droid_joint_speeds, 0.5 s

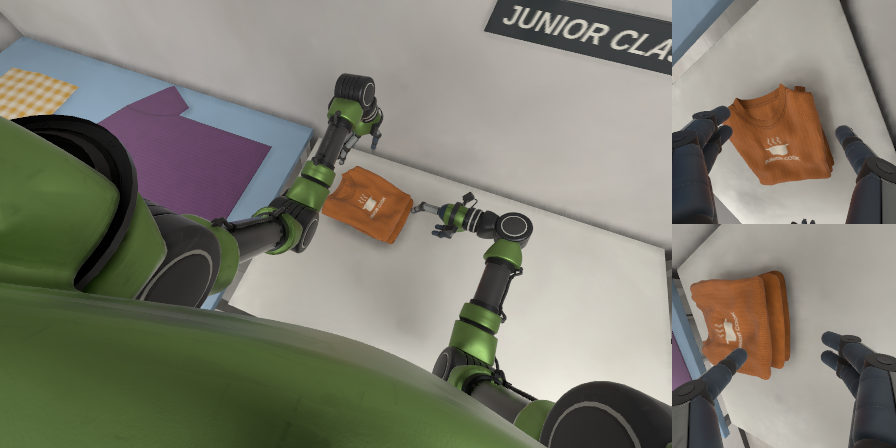R joints 6 1 98 68 -87 94, 517 -95 125, 17 46 -87, -10 -87 -48, 80, tips 0 -49 146, 12 48 147, -12 48 147. L joints -3 26 85 15 -86 150, 637 173 177, -16 11 -98, 79 -58 -19, 114, tips 0 66 145, 12 -65 146, -12 -65 147. Torso joints 701. Base. Camera 90 22 883, 38 15 -91, 38 -93 0

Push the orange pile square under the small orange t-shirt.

[-0.04, 0.03, -0.18, 0.10, 0.04, -0.09, 0.37, 0.000, 0.000, 0.000, 0.000, -0.002, 0.000, 0.000, 0.000, 0.000, 0.00, 0.00, 0.00, 0.00, 0.00, 0.00, 0.10, 0.000, 0.000, 0.000, 0.000, 0.000, 0.000, 0.000, 0.000, 0.000, 0.000, 0.000, 0.000, 0.000]
